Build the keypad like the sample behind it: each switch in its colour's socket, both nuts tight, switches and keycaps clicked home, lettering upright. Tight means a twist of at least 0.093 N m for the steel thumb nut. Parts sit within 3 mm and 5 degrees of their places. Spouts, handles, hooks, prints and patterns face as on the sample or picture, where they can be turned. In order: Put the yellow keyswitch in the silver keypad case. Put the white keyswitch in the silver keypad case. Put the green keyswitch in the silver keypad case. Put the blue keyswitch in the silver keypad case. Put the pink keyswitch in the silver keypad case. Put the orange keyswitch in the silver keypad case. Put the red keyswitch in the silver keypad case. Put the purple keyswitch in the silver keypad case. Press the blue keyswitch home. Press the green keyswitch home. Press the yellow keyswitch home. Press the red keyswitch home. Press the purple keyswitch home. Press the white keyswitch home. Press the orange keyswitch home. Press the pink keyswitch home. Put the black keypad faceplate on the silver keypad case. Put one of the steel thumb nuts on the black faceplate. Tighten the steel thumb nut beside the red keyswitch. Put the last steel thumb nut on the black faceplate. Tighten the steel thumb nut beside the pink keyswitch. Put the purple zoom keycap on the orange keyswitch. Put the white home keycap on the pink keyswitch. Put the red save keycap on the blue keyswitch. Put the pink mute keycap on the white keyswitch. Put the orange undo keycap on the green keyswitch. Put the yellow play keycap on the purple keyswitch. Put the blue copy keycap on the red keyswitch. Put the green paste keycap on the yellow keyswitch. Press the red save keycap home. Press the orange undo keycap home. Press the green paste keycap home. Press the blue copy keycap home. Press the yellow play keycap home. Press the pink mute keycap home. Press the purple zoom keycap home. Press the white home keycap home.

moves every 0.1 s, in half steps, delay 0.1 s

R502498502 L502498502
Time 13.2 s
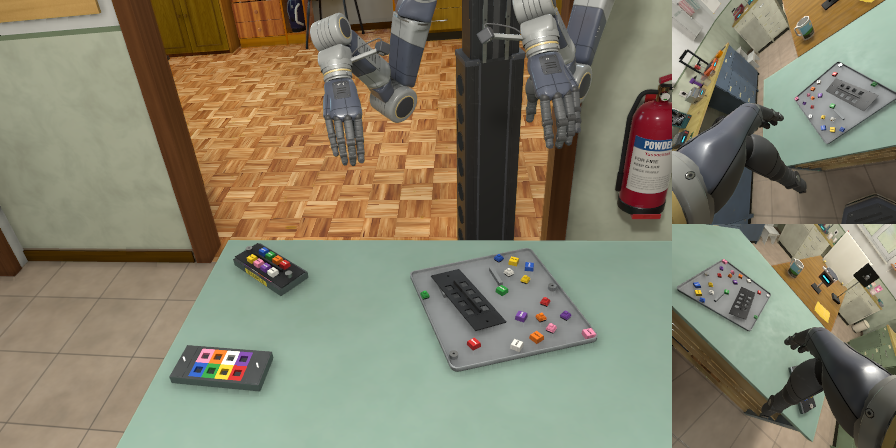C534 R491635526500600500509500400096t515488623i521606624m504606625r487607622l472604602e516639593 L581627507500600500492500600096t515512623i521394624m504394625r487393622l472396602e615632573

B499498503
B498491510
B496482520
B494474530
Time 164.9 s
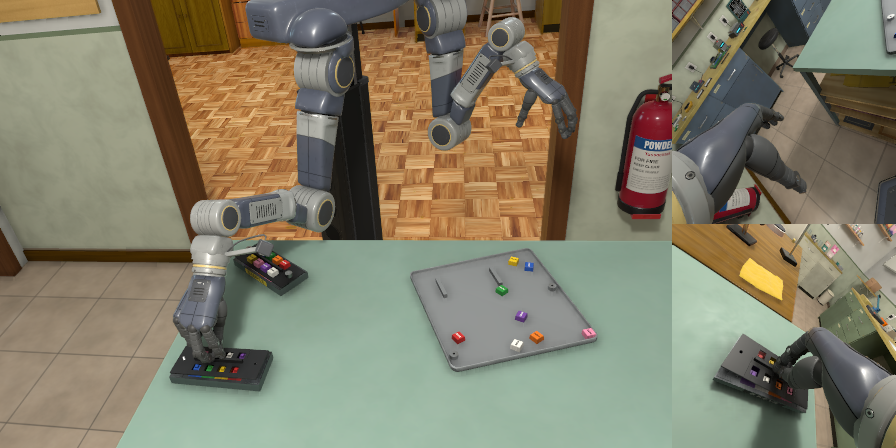C534 R423680429498599488472488405000t513547623i523546624m506555625r490542559l478540554e462667520 L602658569500600500427500569096t515512623i521394624m504394625r487393622l472396602e553673610

R498500500500500500500t503510496i499497498
Rr500500499l500500499
Rt503511495i499496498m499493496
Rt503507496i499496499m499494497
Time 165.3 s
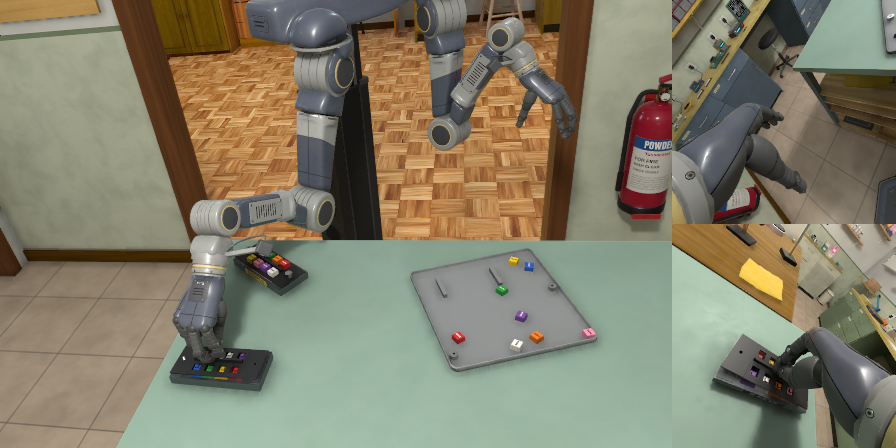C534 R422680429499599488472489405000t513547622i523547624m506555625r490542559l478540554e462667520 L602658569500600500427500569096t515512623i521394624m504394625r487393622l472396602e553673610

Rt502502498i500499500m499497498
Ri500501500r500500501l501500501
Rt502499500i501504501m500500499r500500502
R500500502t502490501i502511502m500507501r500500503l501499503
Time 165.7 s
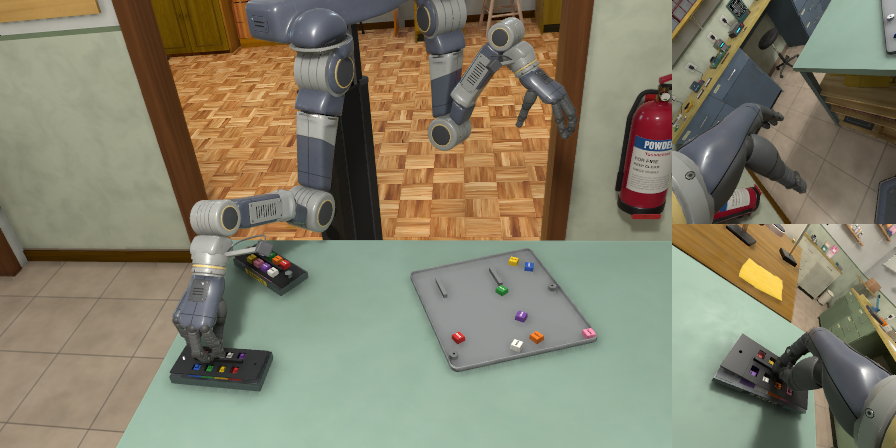C534 R422680429499599488472488405000t513546622i524546624m505554625r490542559l478540554e462667520 L602658569500600500427500569096t515512623i521394624m504394625r487393622l472396602e553673610

R500500504506498500500t501482502i503518503m500512502r500500504l501498503
R502500504512498499500t501481502i503518502m500511501r500500504l501498503
R502500504514496499500i501513500r500500502l500499502
R502496504512496497500i499505500r500500502l500500502
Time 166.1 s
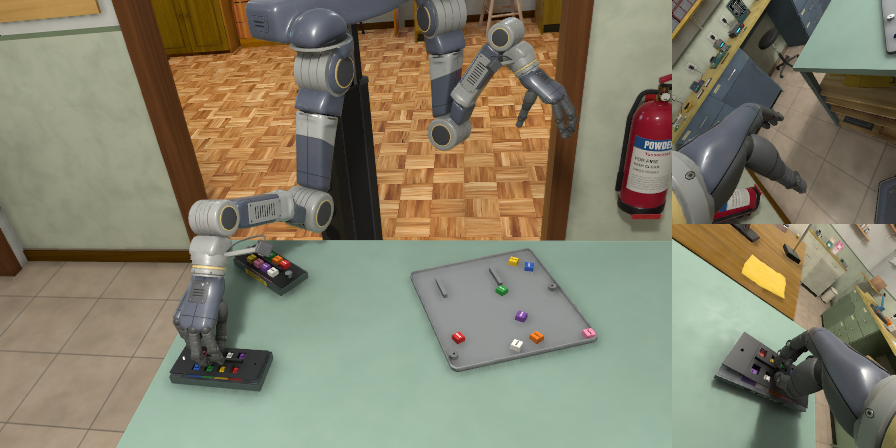C534 R423680430499600494473494404020t514530623i526563626m505566626r490541564l479538557e460666518 L602658569500600500427500569096t515512623i521394624m504394625r487393622l472396602e553673610

R500496506508498497500t501499501m501500500
R500496504504500500500i498500500
R500500502r500499501l500501501
R500504502i499499499
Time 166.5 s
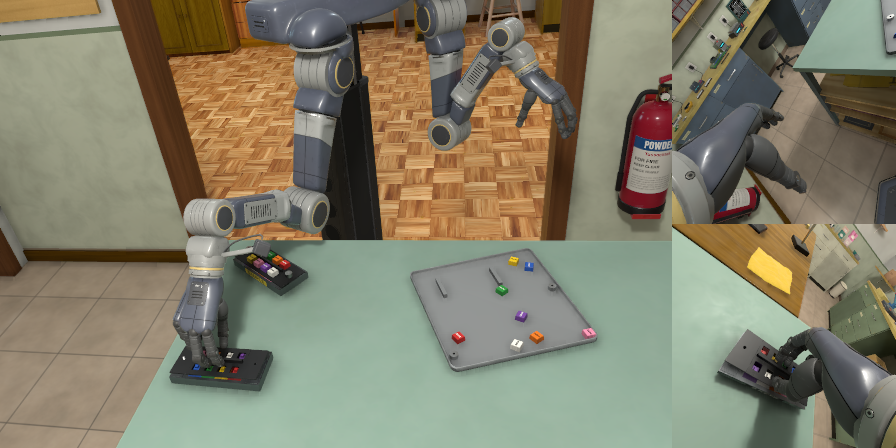C534 R423680430500600500474500403024t515527624i525566626m506566626r490541565l479538559e459665516 L602658569500600500427500569096t515512623i521394624m504394625r487393622l472396602e553673610

R498506502t500501500m500499499r500499501
R498504502
R500502504500498500500
hold
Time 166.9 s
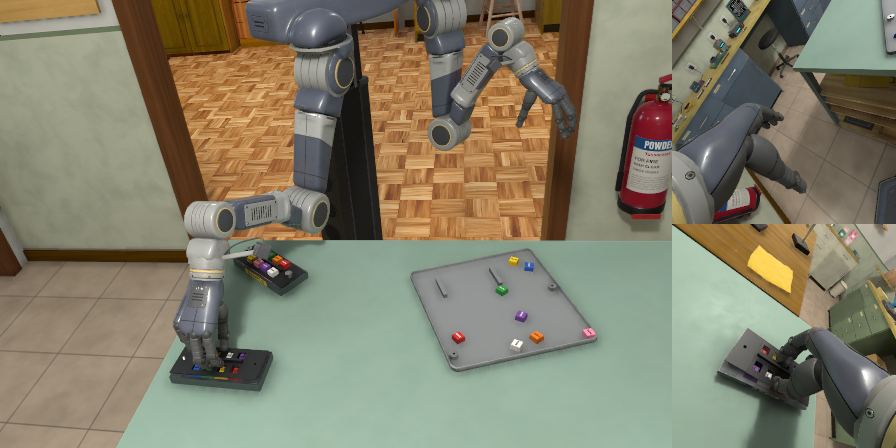C534 R423681430500600500475500403023t515528624i524565625m506565625r490540566l478539560e459665517 L602658569500600500427500569096t515512623i521394624m504394625r487393622l472396602e553673610

R502498506500498500500
R502498506
R502498506500498500500
hold
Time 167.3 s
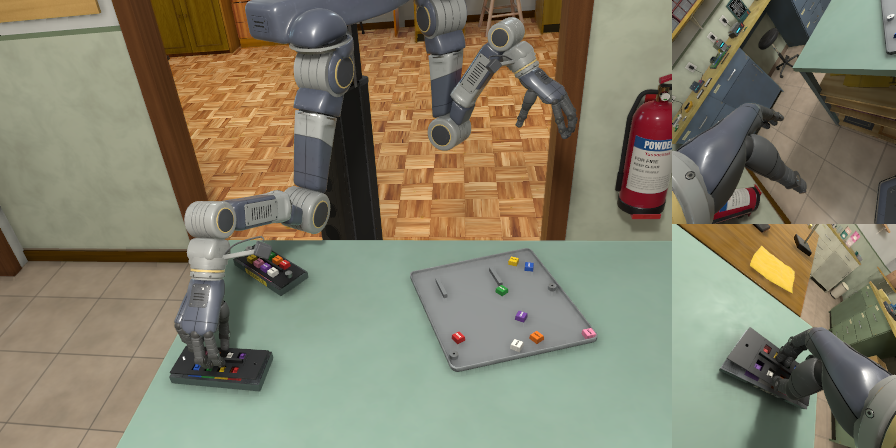C534 R423682431500600500476500403023t515528624i524565625m506565625r490540566l478539560e459666517 L602658569500600500427500569096t515512623i521394624m504394625r487393622l472396602e553673610

R500498506498498500500
R500498506498496500500
R502498506
R502498504500498500500
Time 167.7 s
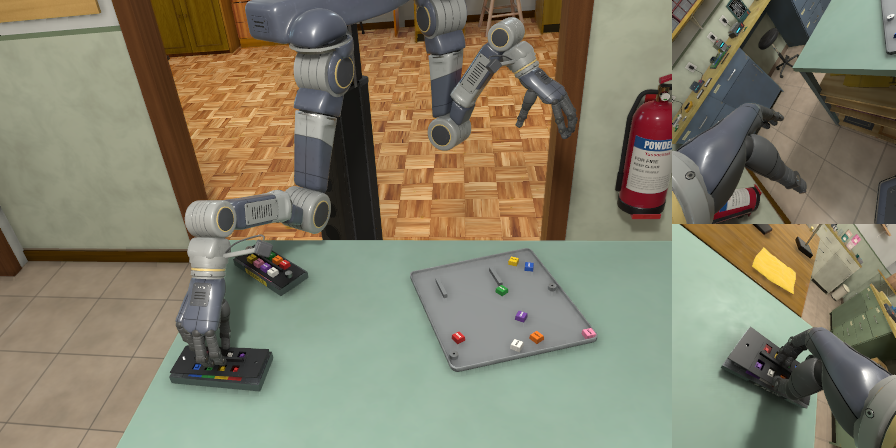C534 R424682432500600500478500402023t515528624i524565625m506565625r490540566l478539560e460666518 L602658569500600500427500569096t515512623i521394624m504394625r487393622l472396602e553673610

R500498504
hold
R500494504
R500490502
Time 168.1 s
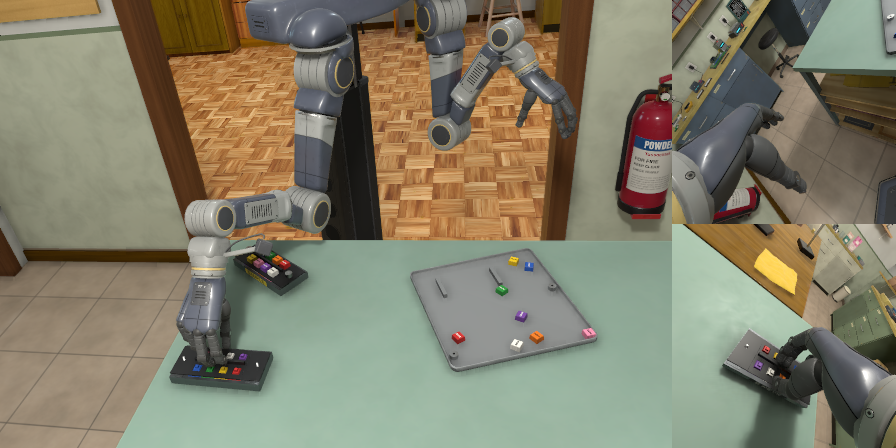C534 R424682432500600500479500402023t515528624i524565625m506565625r490540566l478539560e460666518 L602658569500600500427500569096t515512623i521394624m504394625r487393622l472396602e553673610

R500482502
R500474502
R500476502
R500482502
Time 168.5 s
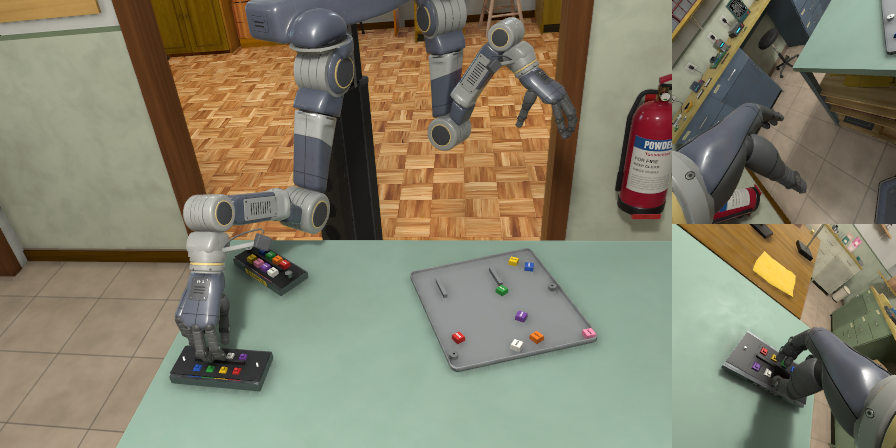C534 R424677432500600500479500402023t515528624i524565625m506565625r490540566l478539560e459665516 L602658569500600500427500569096t515512623i521394624m504394625r487393622l472396602e553673610

hold
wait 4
Ri499501500
Rt500493501i499509502m499494496
Rt500479502i497523502m499482481
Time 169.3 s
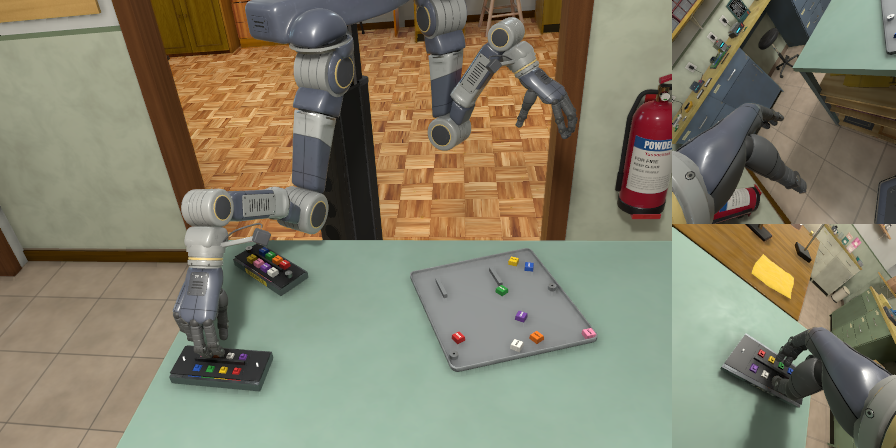C534 R424676432500600500479500402023t515528624i524566625m506565625r490540566l478539560e458665516 L602658569500600500427500569096t515512623i521394624m504394625r487393622l472396602e553673610

Rt500467500i494533499m499479464
Rt501467498i494530497m500487460
Ri494519496m500497471
Rm501499488
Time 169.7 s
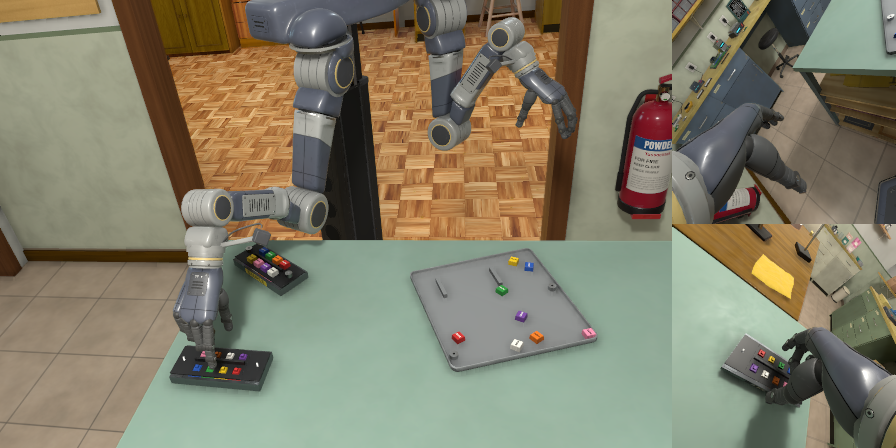C534 R424676432500600500479500402064t515494625i518602625m505544585r490540566l478539560e458665516 L602658569500600500427500569096t515512623i521394624m504394625r487393622l472396602e553673610

Rt500497499m501499494
Rm501499496
hold
hold
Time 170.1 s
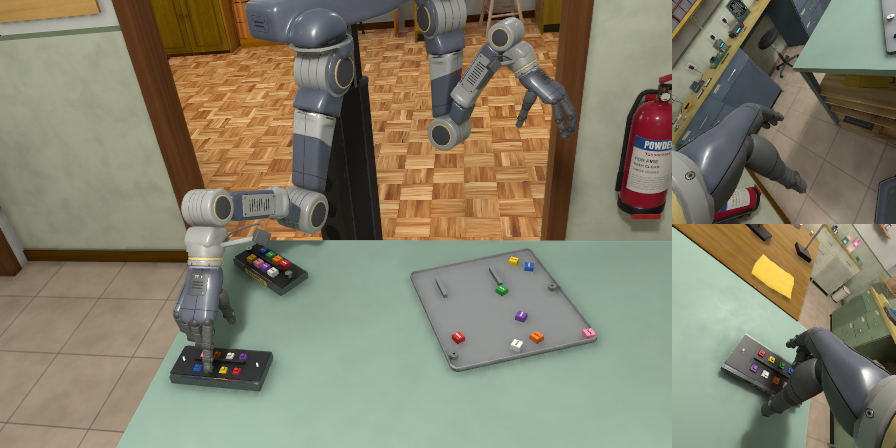C534 R424676432500600500479500402070t515488623i515603625m506544575r490540566l478539560e458665516 L602658569500600500427500569096t515512623i521394624m504394625r487393622l472396602e553673610

hold
R510498505500498500500t500511502i500493501
R527498508t500516501i500488501
R557498514500496500500t500515499i500489500
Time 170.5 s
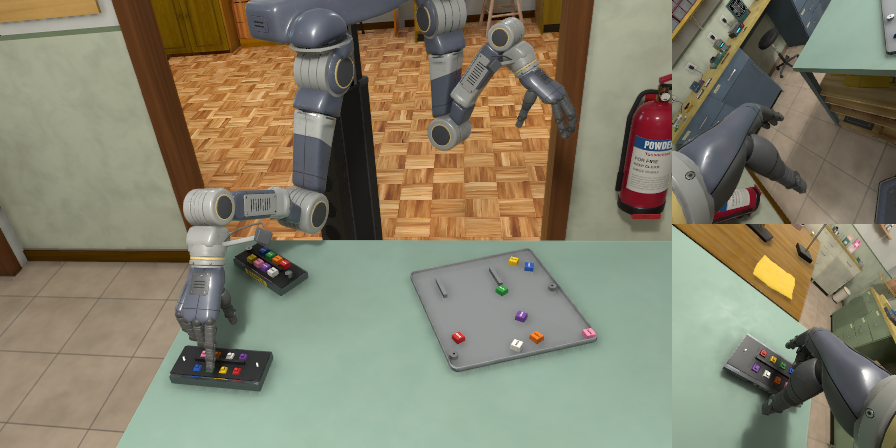C534 R428676433500600500480500402053t516500625i515593627m506544574r490540566l478539560e459665516 L602658569500600500427500569096t515512623i521394624m504394625r487393622l472396602e553673610

R585498518500496500500t500510494
R602498521500494500500t500510487i500493489
R608498523500494500500t500510484i500489482
R608498523500494498500t501510487i501490483
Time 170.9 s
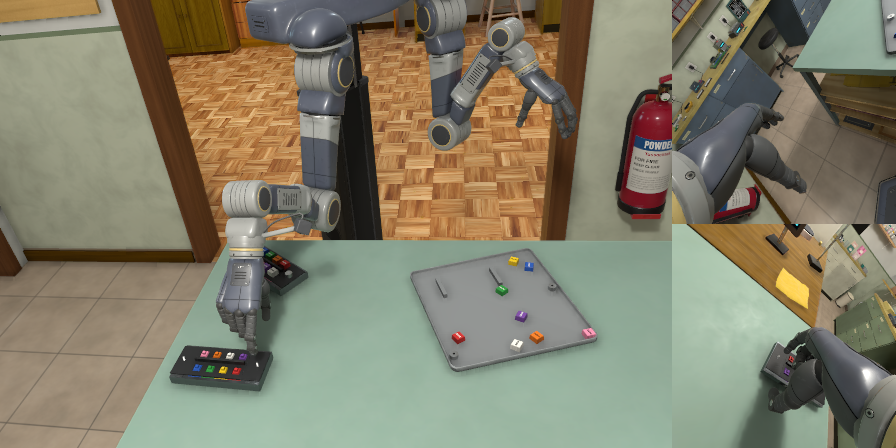C534 R448676437499600500484500401035t516512613i515582617m506544574r490540566l478539560e467669523 L602658569500600500427500568096t515512623i521394624m504394625r487393622l472396602e553673610

R608498523500494498500t501512493i501491491
R608498523502494500500t501510498i501490498
R608500523502494500500t501511500i501488500
R608500523500494500500t499499499i500499499
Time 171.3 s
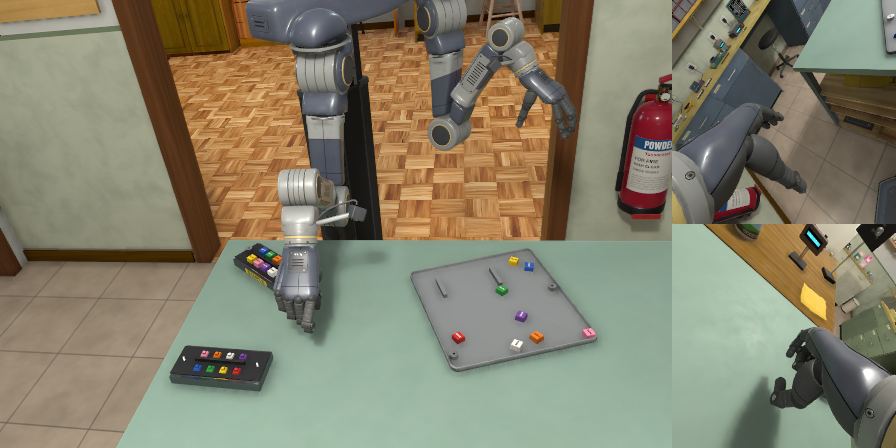C534 R472676442500600500488500401017t517525607i517569608m506544574r490540566l478539560e473672529 L602658569500600500427500569096t515512623i521394624m504394625r487393622l472396602e553673610

R608498523500494500500t500503498i501497498m500500498r500500498l501500498
R608498523500492498500t500499500i500497500m499500500r500500501l501500500
R608500523500492498500i500498500r500500501e502498496
R606500523500494500500t500502500i501493499m500500499r500500499l500500499
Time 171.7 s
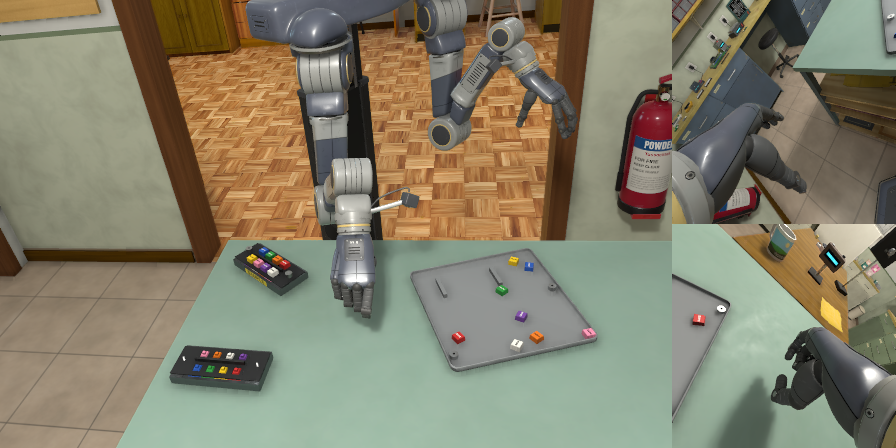C534 R496676447500600500493500400014t517526606i517566607m506543574r490540566l479539559e475672530 L602658569500600500427500569096t515512623i521394624m504394625r487393622l472396602e553673610

R606498523500494500500t500503500i500500501m500500501r500501500l500500501
R608498523500494498500t501504499i501496499m500500499r500500499l500500499
R608498521500494498500t501502500i500501501m500500501r500500501l500500501
R608500521502494500500t500502499i500496499
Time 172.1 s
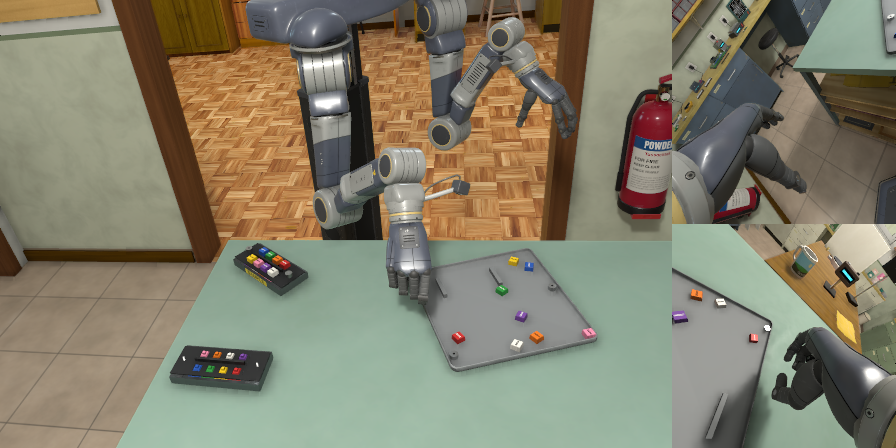C534 R521676451500600500498500400009t518529606i518564607m506543573r490540565l479539559e478671524 L602658569500600500427500569096t515512623i521394624m504394625r487393622l472396602e553673610

R606498523500494500500t500506498i501493498m500500498r500500497l500500498
R606498523500494500500t500500501i500501501m500500501r500500501l500500501
R608498523500494500500r500500501l500500501
R608498523500492498500
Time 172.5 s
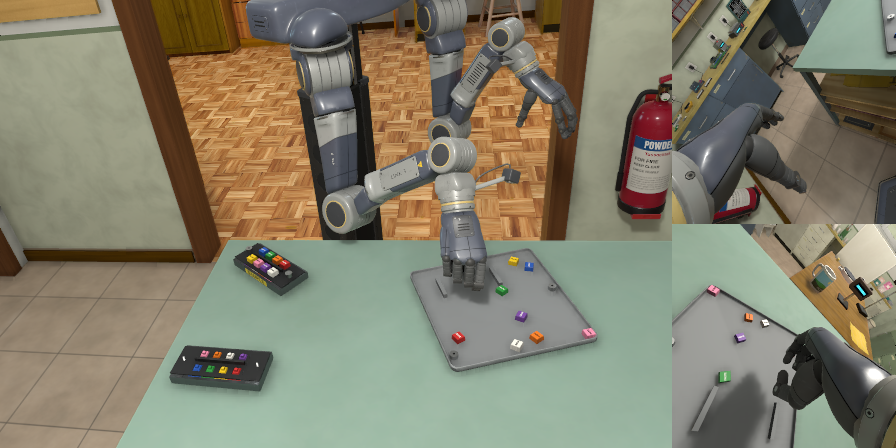C534 R545676456499600500502500400007t518531606i518563608m506543574r490540566l478539559e486667515 L602658569500600500427500569096t515512623i521394624m504394625r487393622l472396602e553673610

R606500523500492498500i499502500
R606504521500494498500e556470462
R604510521500494498500e556468468
R587530518
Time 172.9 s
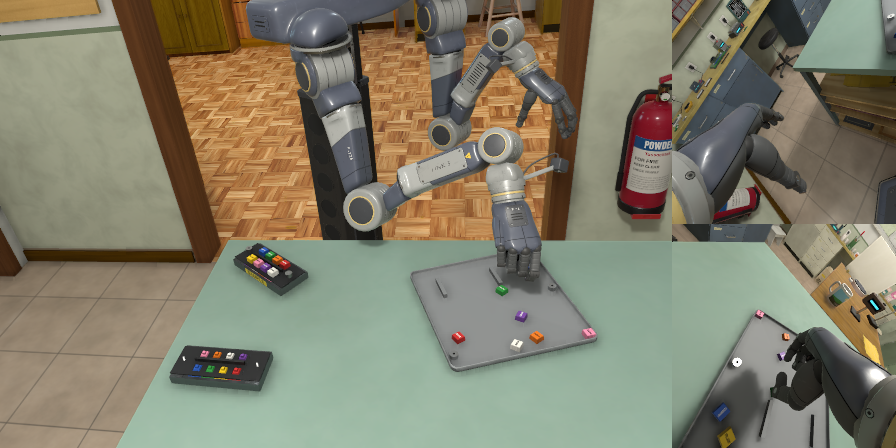C534 R569677461500600500507500400009t518530607i518565608m506543574r490540566l478539560e499661507 L602658569500600500427500569096t515512623i521394624m504394625r487393622l472396602e553673610

R565546516500496500500
R535542510
R512526503
R500512502
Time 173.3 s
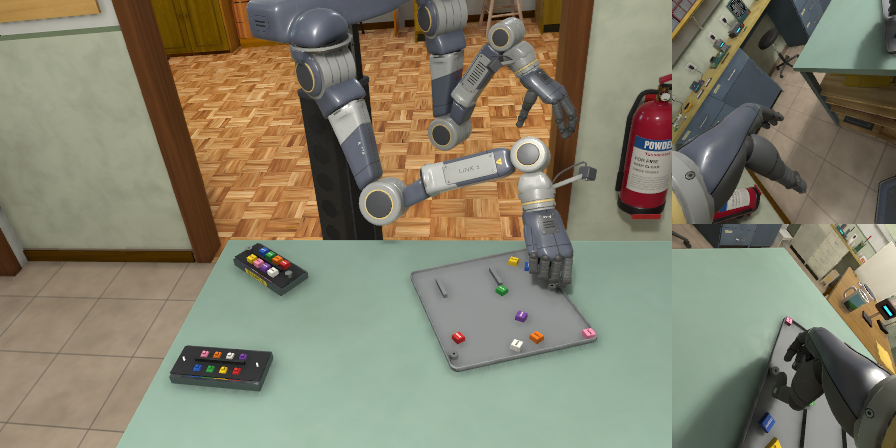C534 R578686463499600500509500400009t518530607i518565608m506543574r490540566l478539560e503659508 L602658569500600500427500569096t515512623i521394624m504394625r487393622l472396602e553673610

hold
hold
R498498500
hold
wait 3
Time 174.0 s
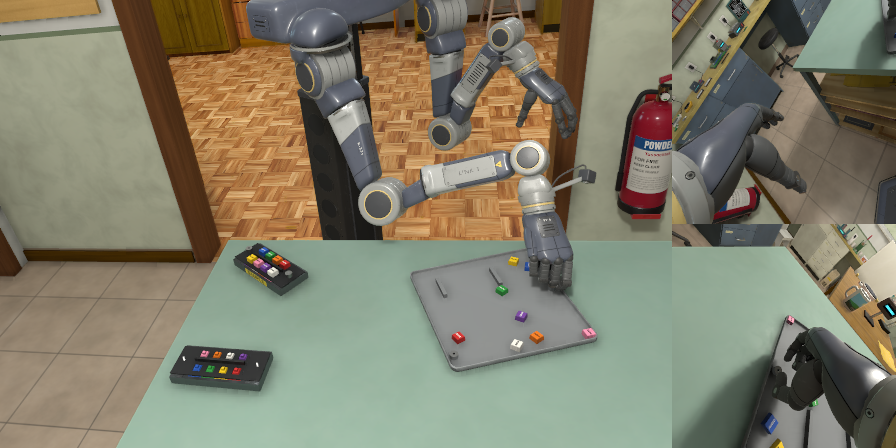C534 R578686463500600500509500400009t518530607i518565608m506543574r490540566l478539560e503660508 L602658569500600500427500569096t515512623i521394624m504394625r487393622l472396602e553673610

hold
R498502500
R498508500
R498518500
R498524502500500498500
R498520502
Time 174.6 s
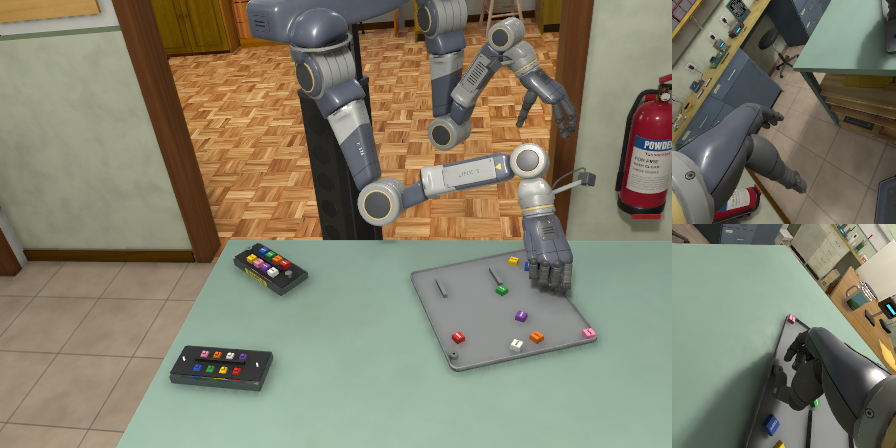C534 R578689463500600500509500400009t518530607i518565608m506543574r490540566l478539560e502661509 L602658569500600500427500569096t515512623i521394624m504394625r487393622l472396602e553673610

R498510500
R500504500
hold
R498498502
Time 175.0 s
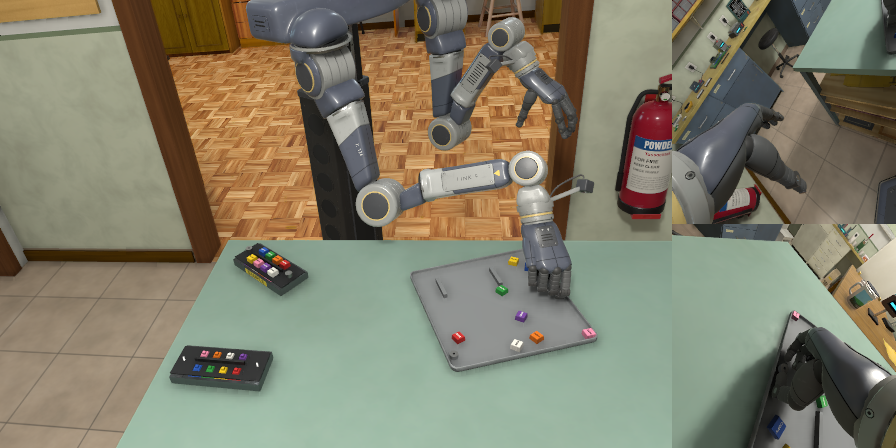C534 R578692463500600500509500400009t518530607i518565608m506543574r490540566l478539560e502661509 L602658569500600500427500569096t515512623i521394624m504394625r487393622l472396602e553673610

hold
Rt500504500i501496500
Rt500505500i501495500
hold
Ri500495500
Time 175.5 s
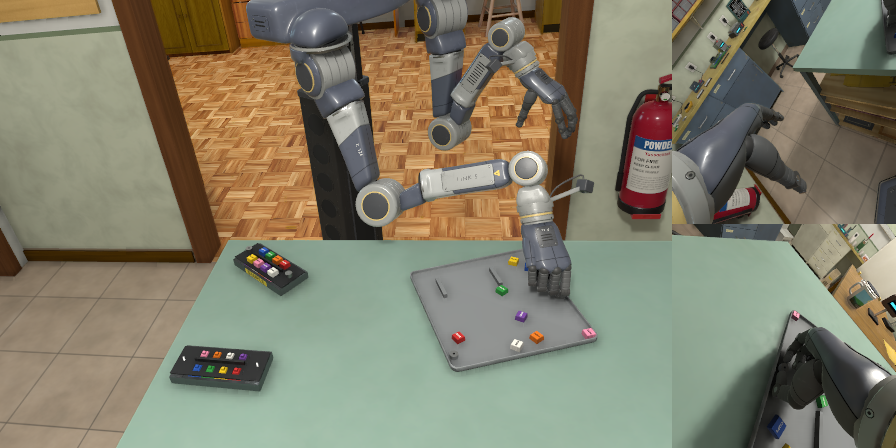C534 R578692463500600500509500400004t518533607i518561608m506543574r490540566l478539560e502661509 L602658569500600500427500569096t515512623i521394624m504394625r487393622l472396602e553673610

Rt500498499i500499499
Rt500500498i500497498m500500498r500500498l501500498
Rt500504497i501495497m500500497r500500497
Rm500500497l501500497
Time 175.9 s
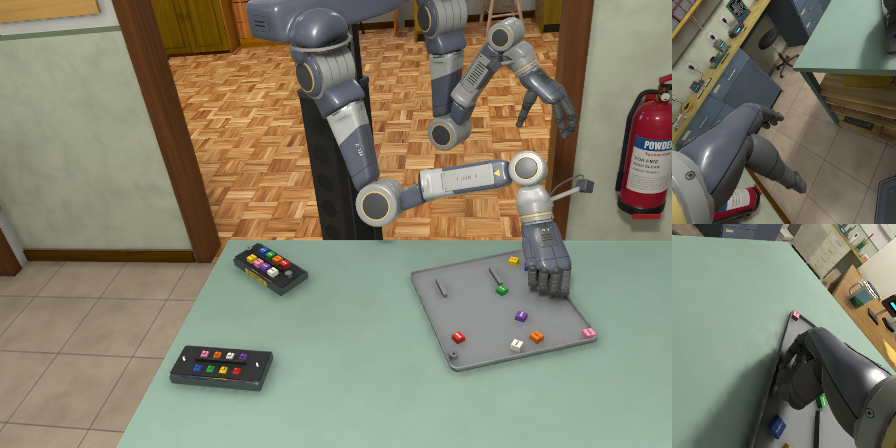C534 R578692463500600500509500400004t518533606i518560607m506543573r490540565l479539559e502661509 L602658569500600500427500569096t515512623i521394624m504394625r487393622l472396602e553673610

Rt501506498i501495498m500500497r500500497l501500497
Ri501494498m500500497r500500497
Rm500500497r500500497l501500498
Rm500500497r500500497l500500498
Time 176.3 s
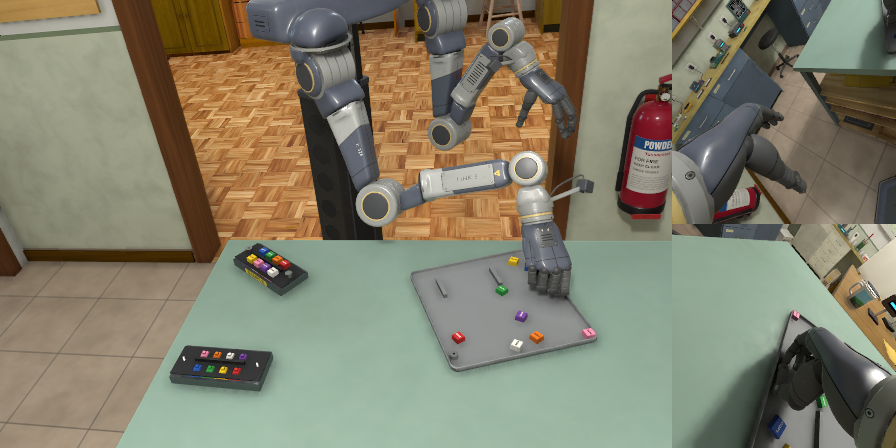C534 R578692463500600500509500400002t518534606i518559608m506543569r490540562l479539556e502661509 L602658569500600500427500569096t515512623i521394624m504394625r487393622l472396602e553673610

Rt500506498i501494497m500500497l500500498
Rm500500497r500501497l500500498
R498490502
R494478500m500501497r500501498l500501498
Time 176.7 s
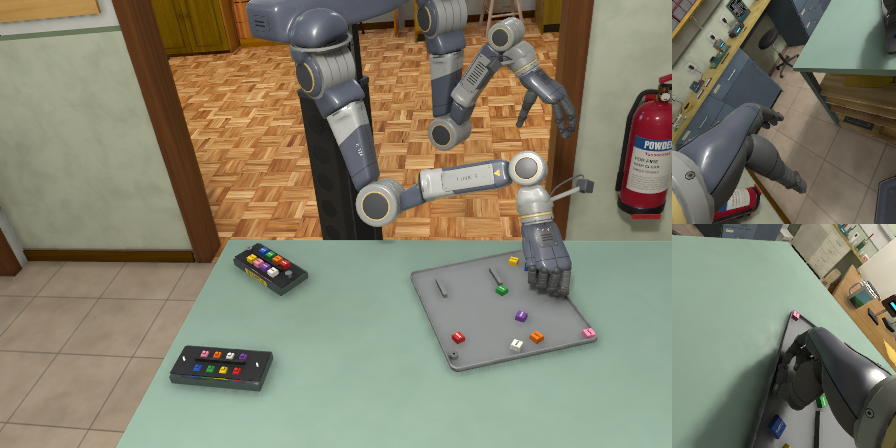C534 R578691463500600500509500400002t518534606i518559608m506543566r490540559l479539553e502661509 L602658569500600500427500569096t515512623i521394624m504394625r487393622l472396602e553673610

R478454496
R455434489
R420440479500498500500m500501499r499501499l500501499
R390458473
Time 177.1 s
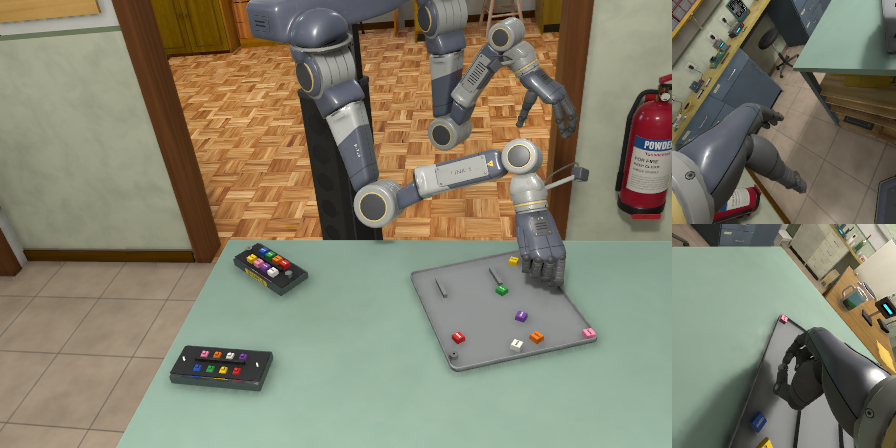C534 R571681461501600500509500400003t518534606i518559608m506544563r490541557l479540552e497662509 L602658569500600500427500569096t515512623i521394624m504394625r487393622l472396602e553673610

R376478470500496502500e431526523
R374492469i501493496r500501499l500501500e432526533
R376498468500498500500e441524542
R376500470500498500500
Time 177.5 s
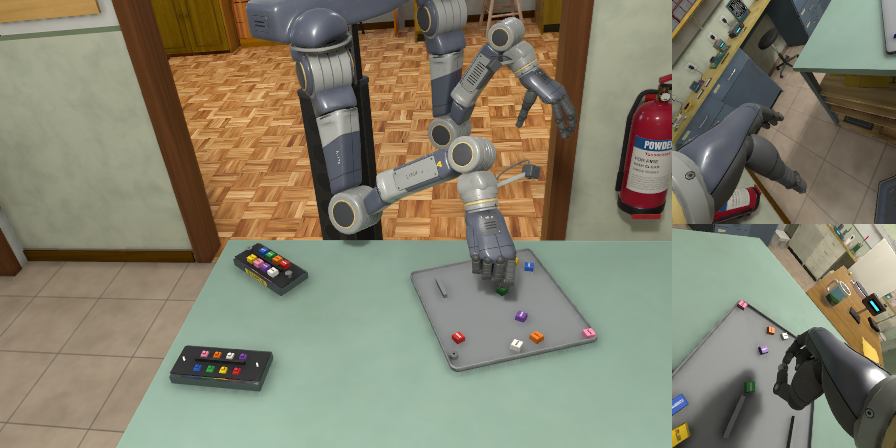C534 R544677454500600500511500401003t518534606i518559608m506545563r490542556l478542551e482668516 L602658569500600500427500569096t515512623i521394624m504394625r487393622l472396602e553673610

R376498470
R376498470500496502500
R376500470
R376500468500498500500
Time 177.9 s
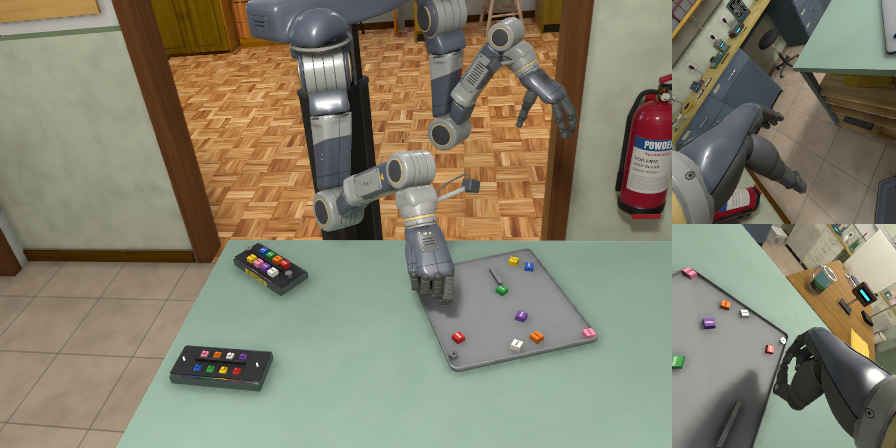C534 R516676446500600500514500401003t518534606i518559608m506545563r490542556l478542551e476671525 L602658569500600500427500569096t515512623i521394624m504394625r487393622l472396602e553673610

R376498468500498500500
R376498470
R376500470498496502500
R376500470e469492482
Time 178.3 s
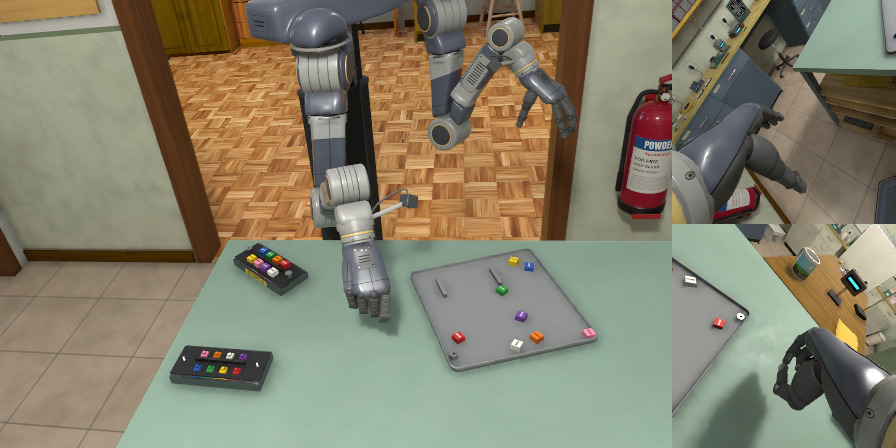C534 R488677439501600501515500401003t518534606i518559608m506545563r490542556l478542551e472671525 L602658569500600500427500569096t515512623i521394624m504394625r487393622l472396602e553673610

R376498470500498500500
R376498470500498500500
R378500468500496500500
R380502470
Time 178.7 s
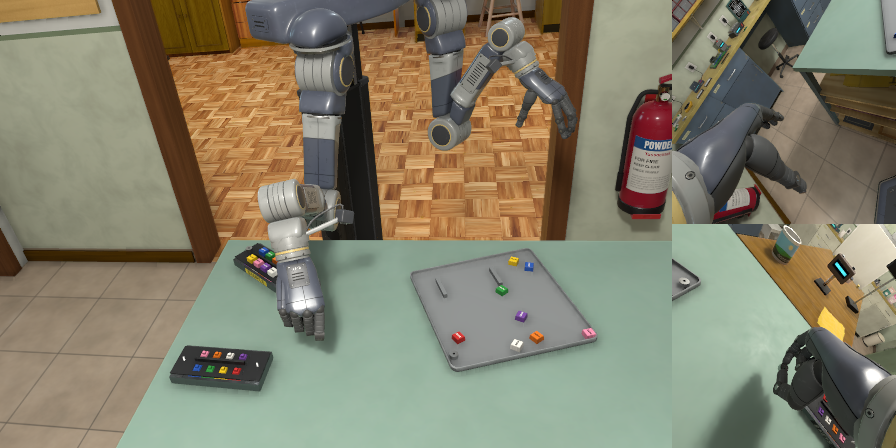C534 R461677431501600501518500402003t518534606i518559608m506545563r490542556l478542551e463667518 L602658569500600500427500569096t515512623i521394624m504394625r487393622l472396602e553673610

R398516477498498502500
R423530483
R457530491
R486520499
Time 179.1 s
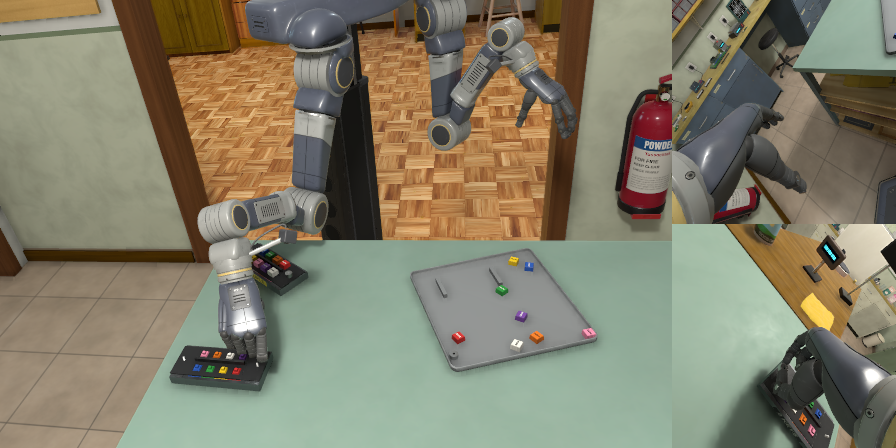C534 R440682426500600500519500402003t518534606i518559608m506545563r490542556l478542551e458664514 L602658569500600500427500569096t515512623i521394624m504394625r487393622l472396602e553673610

R498510504500500500500
hold
hold
hold
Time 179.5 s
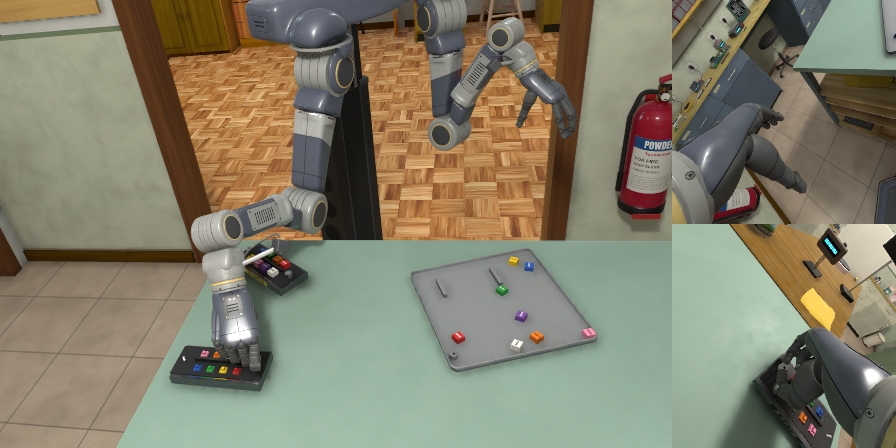C534 R439684426500600500519500402003t518534606i518559608m506545563r490542556l478542551e458664515 L602658569500600500427500569096t515512623i521394624m504394625r487393622l472396602e553673610

hold
Rt499505498r500501500
hold
R500498502
hold
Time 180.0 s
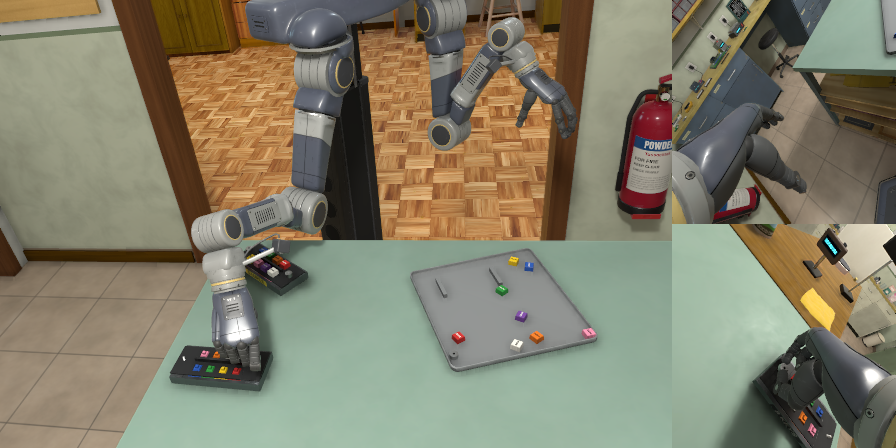C534 R440684426500600500519500402003t518534606i518559608m506545563r490543556l478542551e458664515 L602658569500600500427500569096t515512623i521394624m504394625r487393622l472396602e553673610

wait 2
R498500502
R498504502
R498506504
R500506504
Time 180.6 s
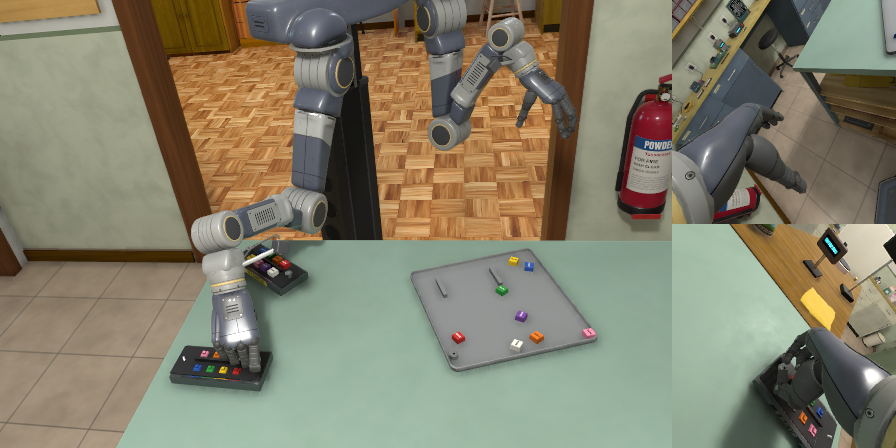C534 R439685426500600500519500402003t517534606i518559608m506545563r490543556l478542551e458665515 L602658569500600500427500569096t515512623i521394624m504394625r487393622l472396602e553673610

R500506504
R500508504
hold
hold
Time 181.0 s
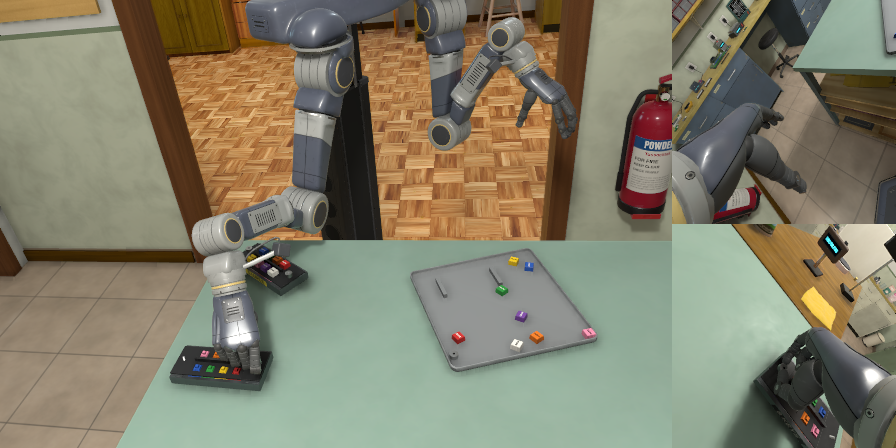C534 R439686426500600500519500402003t517534606i518559608m506545563r490543556l478542551e459665515 L602658569500600500427500569096t515512623i521394624m504394625r487393622l472396602e553673610

R500504504500508500500
R500504504500524500500
R500504504502552500500
R500504506502578500500
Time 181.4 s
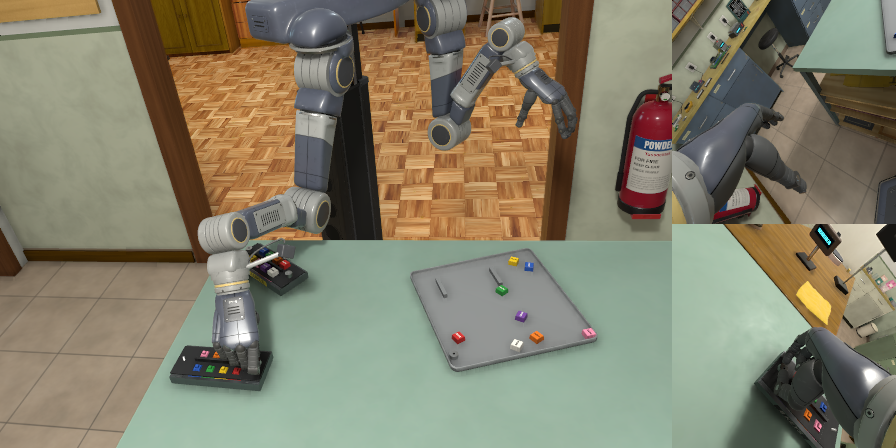C534 R439686426500600500499500400003t517534606i518559608m506545563r490543556l478542551e462666517 L602658569500600500427500569096t515512623i521394624m504394625r487393622l472396602e553673610

R500504506500594500500
R500504506500600500500e526504500
R500504506500602500500
R500504506500602500500
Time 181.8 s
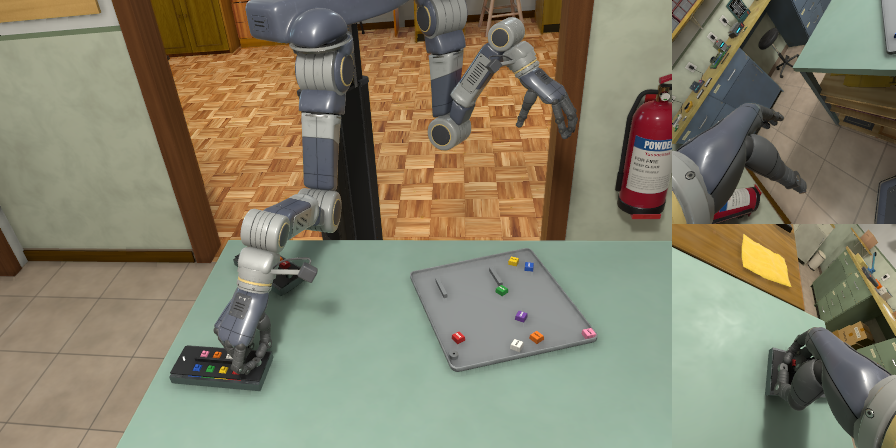C534 R439686426501600500432501427003t517534606i518559608m506545563r490543556l478542551e468667516 L602658569500600500427500569096t515512623i521394624m504394625r487393622l472396602e553672610

R500504506500602500500
R500504504500604500500
R502504504502604500500
R502504504502602500500e513448421
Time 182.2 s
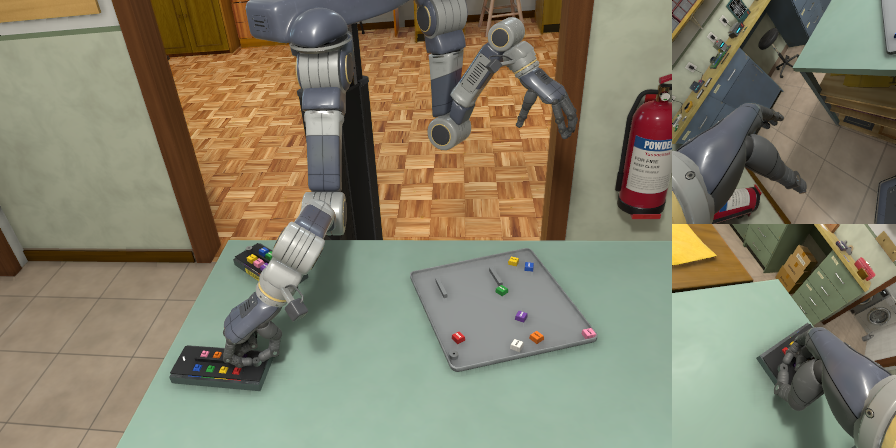C534 R440686426501600499400501495003t517534606i518559608m506545563r490543556l478542551e472660502 L602658569500600500427500569096t515512623i521394624m504394625r487393622l472396602e553672610

R502504504500598500500t501504499i502492495
R502502504500590500500
R502502504502564500500
R500502504502536500500
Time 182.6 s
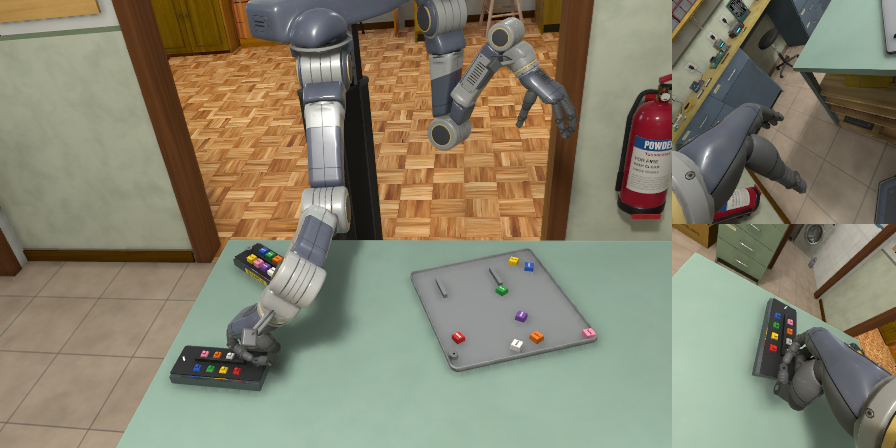C534 R440686427500600499417500555003t518534605i519559608m506545563r490543556l478542551e474648488 L602658569500600500427500569096t515512623i521394624m504394625r487393622l472396602e553673610

R500502504500516500500
hold
hold
R500500502t500503500i501494497
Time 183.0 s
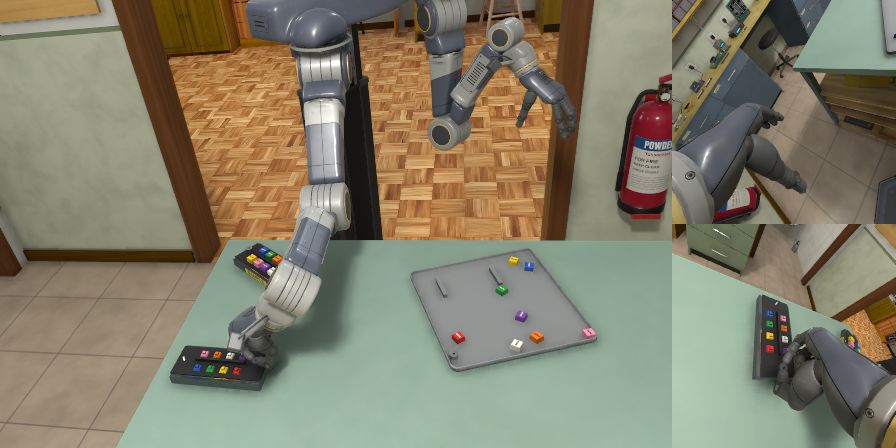C534 R440686427500600499421500561003t518534605i519559608m506545563r490543556l478542551e474646487 L602658569500600500427500569096t515512623i521394624m504394625r487393622l472396602e553673610

R500498502502494500500t500501500i500498499
R500496502500476500500t500499500i500501500
R498496502500454500500t500497500i500502500
R498496502500430500500t500496501i500504500
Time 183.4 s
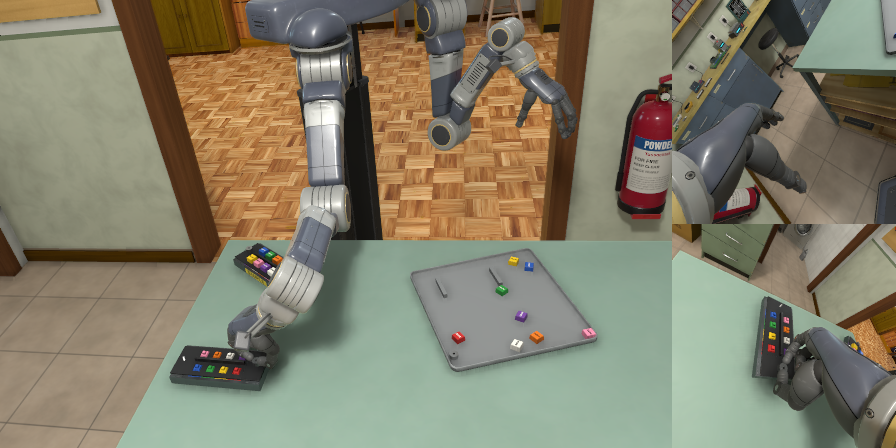C534 R440686427500600500411500545005t518533606i519560608m506545563r490543556l478542551e474651490 L602658569500600500427500569096t515512623i521394624m504394625r487393622l472396602e553673610

R500498502500410500500t500497500i500504500m500500501r500499501l500500501
R500498502500400500500i499503500m500499505r500498503l501498503
R498498500500400500500t500499500i499502500m500500506r500499503l501497504
R498498500498400500500m500500506r500498506l500499504e479538572
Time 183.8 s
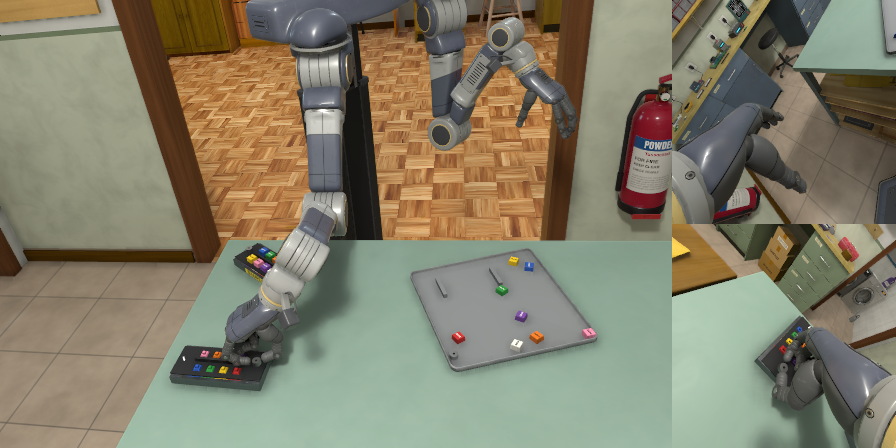C534 R440685426500600500403501475009t518530606i518564608m506544567r490541559l478540554e471663506 L602658569500600500427500569096t515512623i521394624m504394625r487393622l472396602e553673610

R500498502498400500500m500500506r500499505l500500503
R500498502500400500500m500499505r500500504l500500503
R498498500500398500500m500499504r500500502
R498498500500398500500r500500502l500500502
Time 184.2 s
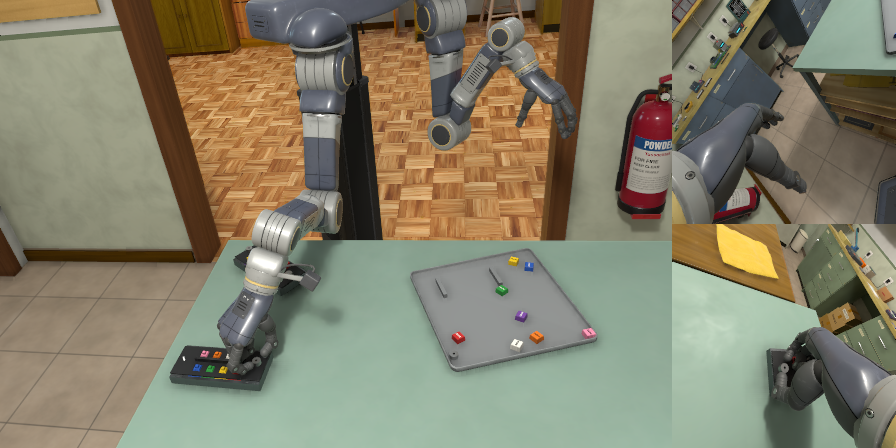C534 R440685426500600501449501414010t518529606i518564608m506544573r490541564l478540558e467667517 L602658569500600500427500569096t515512623i521394624m504394625r487393622l472396602e553673610

R498498502500402500500
R496500502498414500500r500500502l501500501e461488493
R496502502498430498500
R498502502500458498500
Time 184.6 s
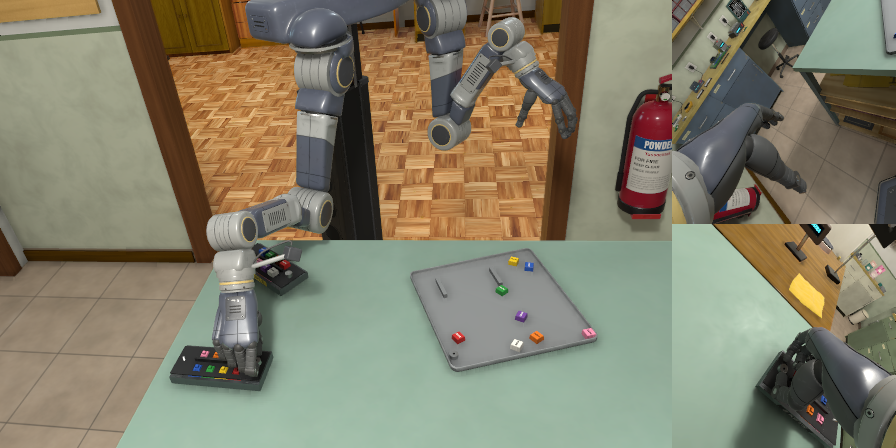C534 R439686426500600500511500401010t518529606i518565608m506543574r490540566l479540559e459665517 L602658569500600500427500569096t515512623i521394624m504394625r487393622l472396602e553673610

R500502502500482500500l500499501
hold
hold
hold
Rt500504500i500496500
